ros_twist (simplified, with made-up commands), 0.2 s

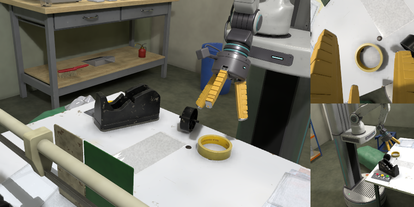R 415 77 865, 50 11 -86, -24 -94 -26, 101. Camera 1055 465 1212, -67 -62 -41, -70 71 5

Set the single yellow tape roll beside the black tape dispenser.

twist: {linear: {x: -0.001, y: 0.010, z: -0.025}, angular: {x: 0.05, y: -0.17, z: 0.03}}
gripper: {position: 0.101}
